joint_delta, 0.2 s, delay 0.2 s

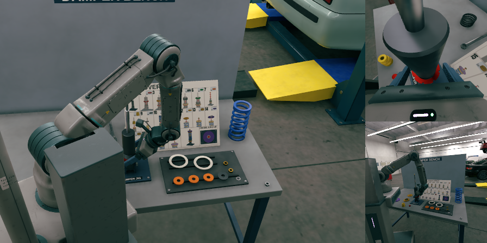R joints 87 57 6 115 41 47 13, 230 -312 96, 50 50 -71, 71 -70 1, 87. Torso joints 590. Base. Camera -647 177 1053, 60 -51 -62, -61 -79 6

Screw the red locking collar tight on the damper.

R363531457372272640472500 B500500500
